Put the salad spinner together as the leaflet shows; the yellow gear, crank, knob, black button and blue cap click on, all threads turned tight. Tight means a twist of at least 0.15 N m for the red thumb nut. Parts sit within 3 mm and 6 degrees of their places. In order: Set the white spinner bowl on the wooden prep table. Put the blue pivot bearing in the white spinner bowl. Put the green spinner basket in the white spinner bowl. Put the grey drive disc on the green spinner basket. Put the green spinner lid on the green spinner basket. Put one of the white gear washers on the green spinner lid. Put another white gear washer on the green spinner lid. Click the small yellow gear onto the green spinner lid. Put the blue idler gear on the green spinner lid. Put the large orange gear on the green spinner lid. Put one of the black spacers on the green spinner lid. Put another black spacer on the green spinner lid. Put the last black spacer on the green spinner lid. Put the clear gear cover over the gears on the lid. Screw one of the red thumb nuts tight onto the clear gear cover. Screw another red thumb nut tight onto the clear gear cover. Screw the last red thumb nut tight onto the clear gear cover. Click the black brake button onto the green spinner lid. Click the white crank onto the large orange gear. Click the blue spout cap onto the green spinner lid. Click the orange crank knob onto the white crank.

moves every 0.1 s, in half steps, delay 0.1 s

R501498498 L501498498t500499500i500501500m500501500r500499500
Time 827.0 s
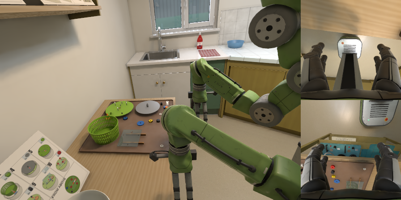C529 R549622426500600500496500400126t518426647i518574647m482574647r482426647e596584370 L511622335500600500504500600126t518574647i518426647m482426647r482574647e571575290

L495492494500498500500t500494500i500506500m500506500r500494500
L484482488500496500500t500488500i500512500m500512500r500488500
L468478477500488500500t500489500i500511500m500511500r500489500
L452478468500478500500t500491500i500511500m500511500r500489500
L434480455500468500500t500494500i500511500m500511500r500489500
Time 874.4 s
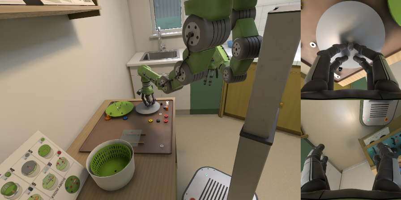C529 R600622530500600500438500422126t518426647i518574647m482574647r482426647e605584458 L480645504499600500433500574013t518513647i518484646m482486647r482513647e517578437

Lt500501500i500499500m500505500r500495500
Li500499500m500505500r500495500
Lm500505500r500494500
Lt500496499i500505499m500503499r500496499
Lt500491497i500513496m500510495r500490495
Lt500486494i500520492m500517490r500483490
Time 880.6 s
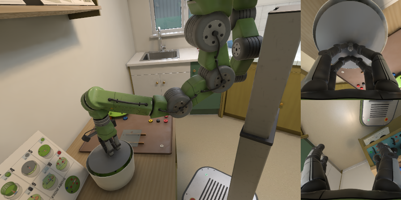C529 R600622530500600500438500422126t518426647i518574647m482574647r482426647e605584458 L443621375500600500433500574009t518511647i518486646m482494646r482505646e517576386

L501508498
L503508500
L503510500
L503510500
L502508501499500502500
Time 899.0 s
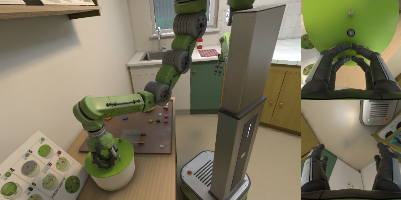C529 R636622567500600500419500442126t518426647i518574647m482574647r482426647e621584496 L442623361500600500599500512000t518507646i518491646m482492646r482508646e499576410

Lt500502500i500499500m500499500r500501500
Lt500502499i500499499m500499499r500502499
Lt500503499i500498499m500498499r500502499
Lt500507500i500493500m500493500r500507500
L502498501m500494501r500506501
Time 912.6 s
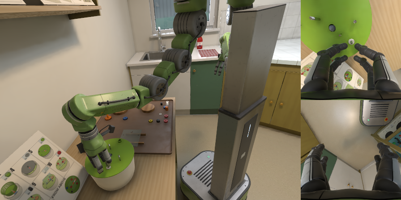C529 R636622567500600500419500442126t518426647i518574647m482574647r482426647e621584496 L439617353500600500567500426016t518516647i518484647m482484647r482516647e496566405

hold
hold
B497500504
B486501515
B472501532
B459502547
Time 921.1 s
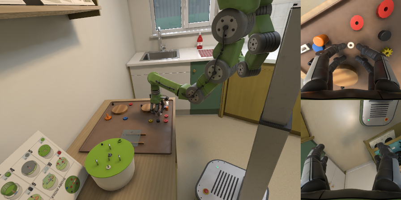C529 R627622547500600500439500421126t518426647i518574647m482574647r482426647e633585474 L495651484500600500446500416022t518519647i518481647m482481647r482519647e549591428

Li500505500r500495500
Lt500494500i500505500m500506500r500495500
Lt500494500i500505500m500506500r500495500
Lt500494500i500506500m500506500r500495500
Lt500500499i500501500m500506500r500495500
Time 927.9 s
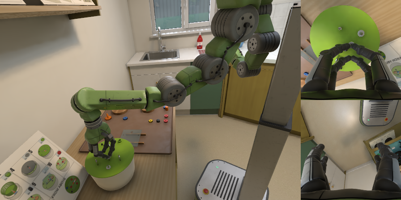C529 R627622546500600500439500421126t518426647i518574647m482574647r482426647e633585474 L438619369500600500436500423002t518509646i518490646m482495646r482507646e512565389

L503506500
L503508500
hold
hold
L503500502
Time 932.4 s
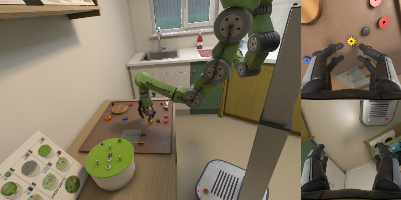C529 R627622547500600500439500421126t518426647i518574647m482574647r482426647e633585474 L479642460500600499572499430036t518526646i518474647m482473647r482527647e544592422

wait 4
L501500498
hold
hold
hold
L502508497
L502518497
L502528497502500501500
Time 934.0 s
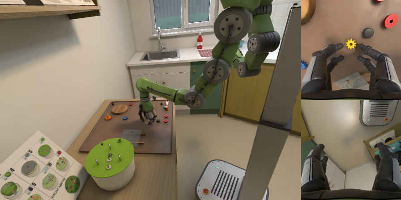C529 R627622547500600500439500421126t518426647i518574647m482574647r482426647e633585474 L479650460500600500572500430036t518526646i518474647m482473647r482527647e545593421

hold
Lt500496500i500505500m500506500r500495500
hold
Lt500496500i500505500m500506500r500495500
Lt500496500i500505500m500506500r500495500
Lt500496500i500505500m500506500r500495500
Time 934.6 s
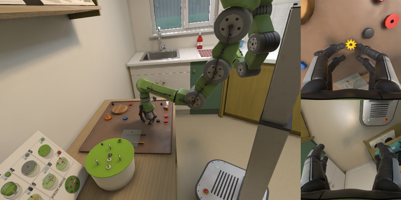C529 R627622547500600500439500421126t518426647i518574647m482574647r482426647e633585474 L479650460500600500572500430028t518522646i518478647m482479647r482522647e545593421

Lt500496500i500505500m500506500r500495500
Lt500496501i500505500m500506500r500495500
Lt500496501i500505500m500506500r500495500
Lt500495500i500505500m500506500r500495500
Lt500493500i500506500m500506500r500495500
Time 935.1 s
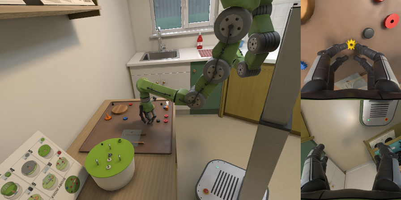C529 R627622547500600500439500421126t518426647i518574647m482574647r482426647e633585474 L479650460500600500572500430016t518516647i518485647m482487647r482515647e545593421

Lt500493499i500507499m500506499r500495499
Lt500496499i500504499m500505499r500494500
Lt500498499i500503499r500495500
Lm500502500r500495500
Lt500494498i500508497m500504498r500497498
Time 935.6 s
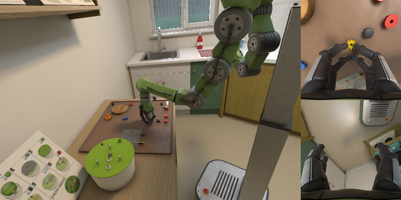C529 R627622547500600500439500421126t518426647i518574647m482574647r482426647e633585474 L479649460500600500572500430011t518513648i518486648m482494647r482508647e545593421

Lt500491497i500513495m500509496r500492496
Lt500487495i500518492m500514493r500488493
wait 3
L501492498
L499478494
L491462481500498500500
L484450464
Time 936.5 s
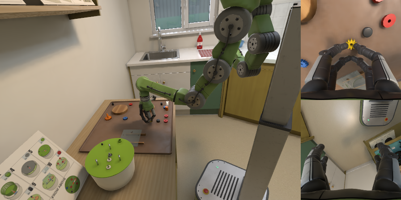C529 R627622547500600500439500421126t518426647i518574647m482574647r482426647e633585474 L479647459500600500572500431011t518513648i518486648m482495646r482507646e545593421

L474444440498496499500
L464440420498492499500
L457440405501490498500
L453442397500490500500
L451444393498492499500
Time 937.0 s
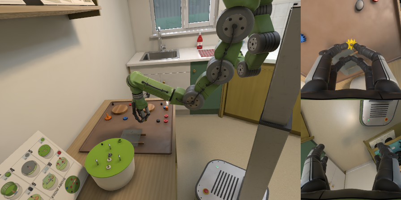C529 R627622547500600500439500421126t518426647i518574647m482574647r482426647e633585474 L470632441500600501576501435011t518513648i518486648m482495646r482507646e541590417

L452446392498492499500
L451448391498490499500
L451452391497490500500
L451456391497490500500
L450458388500492500500
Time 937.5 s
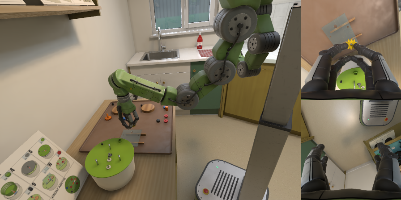C529 R627622547500600500439500421126t518426647i518574647m482574647r482426647e633585474 L457619413500600500581500441011t518513648i518486648m482495646r482507646e531584409

L450460388500492500500
L451462386499490502500
L451468386497490500500
L452474389499492502500
L454484396499492502500
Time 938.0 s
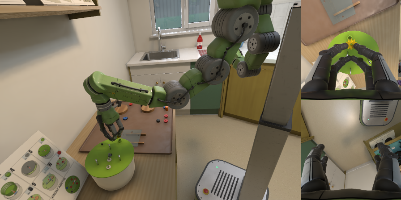C529 R627622546500600500439500421126t518426647i518574647m482574647r482426647e633585474 L444610383501600501585499448011t518513648i518486648m482495646r482507646e517573397

L461494410499494502500
L470510432
L479520453498498503500
L490522476
L497516493
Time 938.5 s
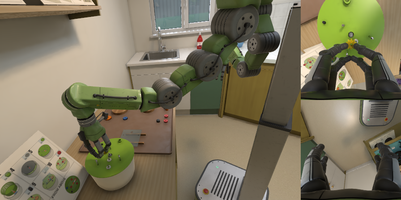C529 R627622546500600500439500421126t518426647i518574647m482574647r482426647e633585474 L436612364501600500587499452011t518513648i518486648m482495646r482507646e508565386

L503510500
hold
hold
hold
hold
hold
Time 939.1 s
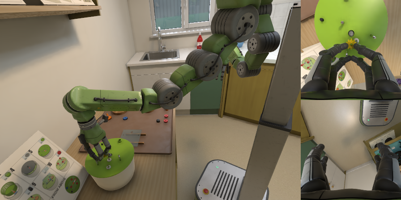C529 R627622546500600500439500421126t518426647i518574647m482574647r482426647e633585474 L435614363500600500587500451011t518513648i518486648m482495646r482507646e508565386

L503496502
L505496504
hold
hold
hold
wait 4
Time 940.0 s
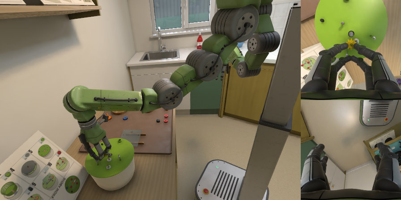C529 R627622546500600500439500421126t518426647i518574647m482574647r482426647e633585474 L436614364500600500587500452011t518513648i518486648m482495646r482507646e508565386

hold
L503498502
L505498506
L507498510
L509498511
L509500511
L509500511
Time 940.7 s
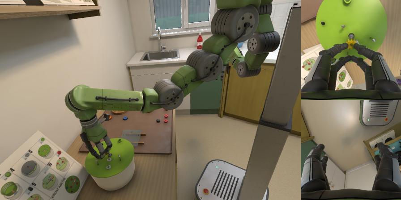C529 R627622546500600500439500421126t518426647i518574647m482574647r482426647e633585474 L437614366500600500587500452011t518513648i518486648m482495646r482507646e509567387

L507500510
L507500510
L507500507
L506500505
L505500504
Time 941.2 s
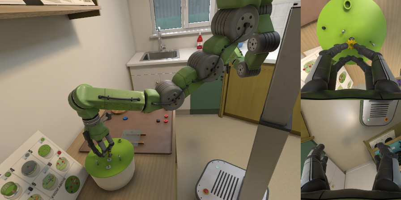C529 R627622546500600500439500421126t518426647i518574647m482574647r482426647e633585474 L438615368500600500587500451011t518513648i518486648m482495646r482507646e510568388

L505500504
L503502502
L504506501
L503508500
L503508500
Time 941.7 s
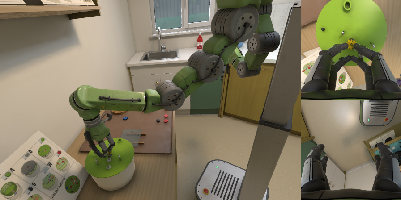C529 R627622546500600500439500421126t518426647i518574647m482574647r482426647e633585474 L438616369500600500587500452011t518513648i518486648m482495646r482507646e511569389

L503508500
L503508500
L502508501
L502508501
L504510501
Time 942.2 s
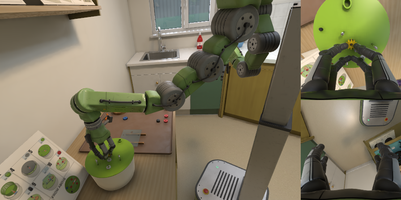C529 R627622546500600500439500421126t518426647i518574647m482574647r482426647e633585474 L438619369500600500587500451011t518513648i518486648m482495646r482507646e511570389

L504508501
L504498501
hold
hold
hold
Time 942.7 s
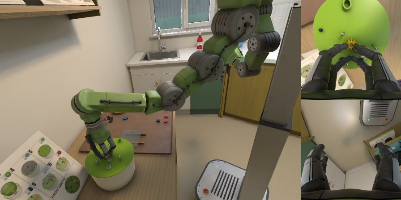C529 R627622546500600500439500421126t518426647i518574647m482574647r482426647e633586474 L438619369500600500587500451011t518513648i518486648m482495646r482507646e511570389

hold
hold
L504504498
L503510500
L503516500
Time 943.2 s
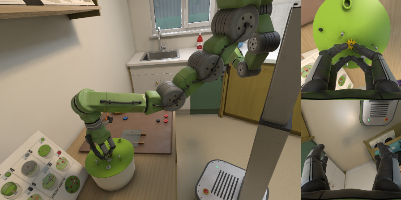C529 R627622546500600500439500421126t518426647i518574647m482574647r482426647e633585474 L438619369500600500587500452011t518513648i518486648m482495646r482507646e511570389

L504520501
L504524501
L503526500
hold
L506522499
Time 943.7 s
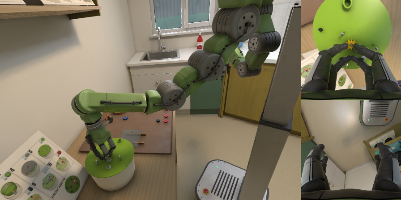C529 R627622547500600500439500421126t518426647i518574647m482574647r482426647e633585474 L438620369500600500587500451011t518513647i518486647m482495646r482507646e511569389

L506516499
L503510500
L503502500
L503498500
L504496501
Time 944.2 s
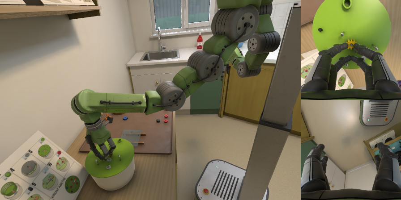C529 R627622547500600500439500421126t518426647i518574647m482574647r482426647e633586474 L438620369500600500587500452011t518513648i518486648m482495646r482507646e511570389

hold
hold
L503496500
Lt500488495i500518493m500512494r500489495
Lt500493496i500512495m500505497r500495497
Lt500504499i500500498m500491500r500508500
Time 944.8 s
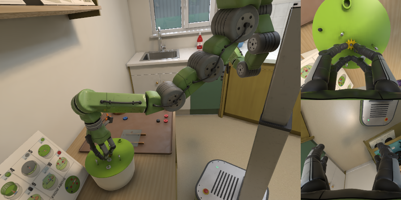C529 R627622546500600500439500421126t518426647i518574647m482574647r482426647e633585474 L438620369500600500587500451011t518513648i518485648m482495646r482507646e511570389

Lt500510499i500492499m500482501r500516501
Lt500511499i500489499m500482501r500516501
Lt500508500
Lt500503500i500496500
hold
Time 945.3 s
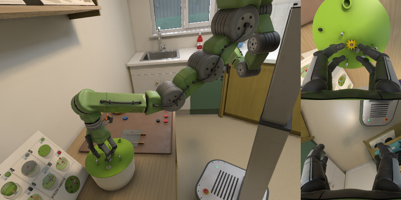C529 R627622546500600500439500421126t518426647i518574647m482574647r482426647e633585474 L438620369500600500587500451032t518524646i518476646m482477647r482523646e511570389

hold
L503492500
L503482500
L504474501
L503472502
L502480501
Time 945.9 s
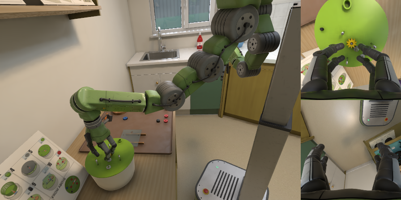C529 R627622546500600500439500421126t518426647i518574647m482574647r482426647e633585474 L438617368500600500587500451032t518524646i518476646m482476647r482524646e511569389

hold
hold
hold
B507499496
B519497490
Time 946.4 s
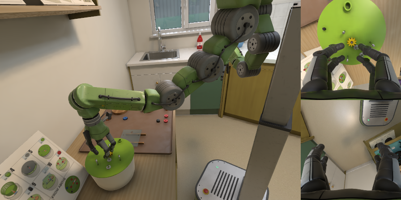C529 R627622546500600500439500421126t518426647i518574647m482574647r482426647e633585474 L438615369500600500587500451032t518524646i518476646m482476647r482524646e510568389

L502498504 B532495483
B541493478
B548492475
B551491474
B548492475
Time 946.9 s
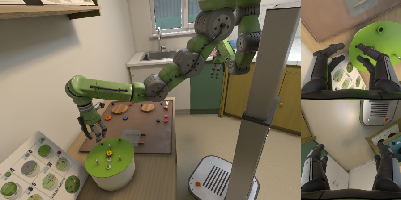C529 R622622560500600500433500426126t518426647i518574647m482574647r482426647e624586486 L421615396500600500584500445032t518524646i518476646m482476647r482524646e497569408

B541493478
B530495483
B518497490
hold
hold
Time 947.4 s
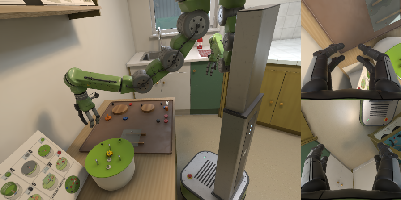C529 R618622572500600500429500430126t518426647i518574647m482574647r482426647e615585499 L408615421500600499580499440032t518524646i518476646m482476647r482524646e483569430

hold
hold
hold
hold
hold
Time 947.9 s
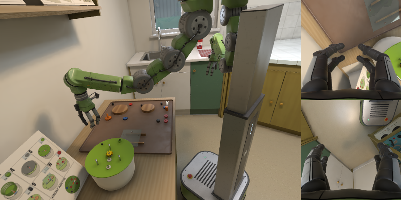C529 R619622571500600500429500430126t518426647i518574647m482574647r482426647e615585500 L408615420500600500580500440032t518524646i518476646m482476647r482524646e483569430

hold
hold
R504500498 L504498498
R503508500e500510503 L503506500e499508502
R502526501e502526501 L503522502e499524502
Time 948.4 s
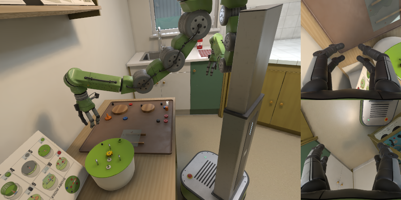C529 R619622572500600500429500430126t518426647i518574647m482574647r482426647e615586500 L408615420500600500580500440032t518524646i518476646m482476647r482524646e483569430

R502542501e500540500 L503540502e500540500
R502550501e500546500 L502548501e500546500
R503548500e500546500 L503546500e500546500
R503538500e500542500 L503536500e500544500
R504522501e500526503 L503520500e498528499
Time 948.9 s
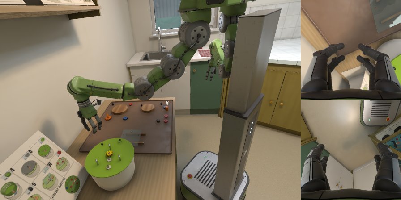C529 R618633572500600500429500430126t518426647i518574647m482574647r482426647e615595499 L408626420500600500580500440032t518524646i518476646m482476647r482524646e483578431

R504508501
L503496500
hold
hold
L503498502t500501500i500499500m500499500r500501500
L509492511500498500500t500504500i500495500m500495500r500505500
